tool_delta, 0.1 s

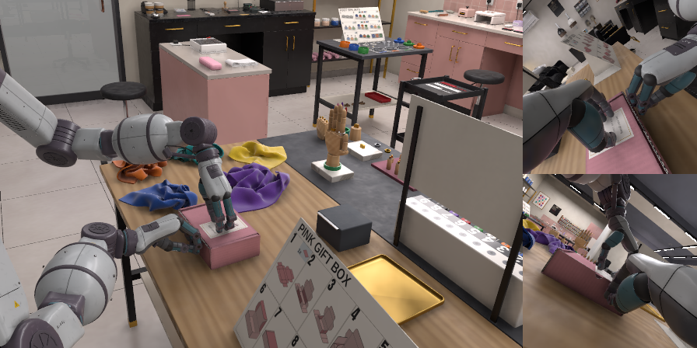R -167 755 1083, 60 75 29, 67 -66 34, 0, tips 18 59 150, 28 66 155, 5 63 154. L -101 708 1144, 7 100 -1, -52 4 85, 32, tips 17 -33 152, 30 -85 154, 6 -85 154. Base. Camera 794, 1 44 90, 100 -3 0

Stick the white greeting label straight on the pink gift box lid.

R500501500t507523489i501478490m502491496 L519500506501501500502t507503501i499500500m500500500 B500500500
